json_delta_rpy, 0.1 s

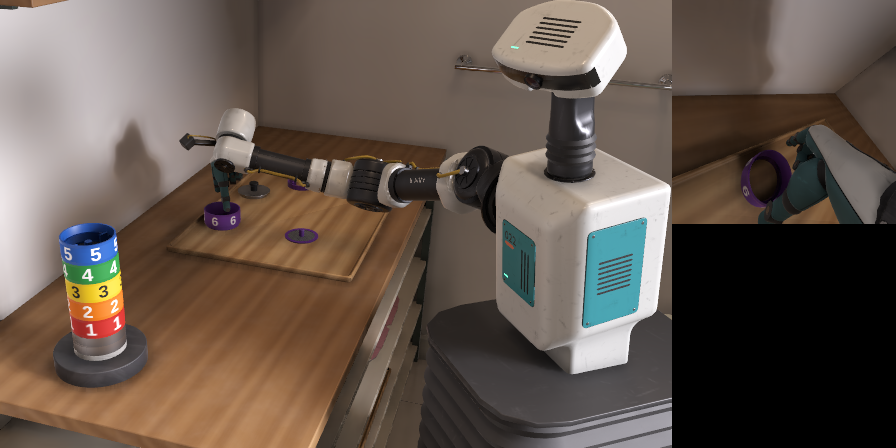R 388 -776 876, 0 -1 -100, 0 -100 1, 69, tips 15 -10 124, 15 104 124, 6 44 74, -10 41 66, -22 39 60. Base. Camera 679 793 1543, -31 -85 -42, -94 33 4

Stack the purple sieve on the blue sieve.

{"arm": {"position": {"x": 0.1, "y": -0.3, "z": -0.5}}}
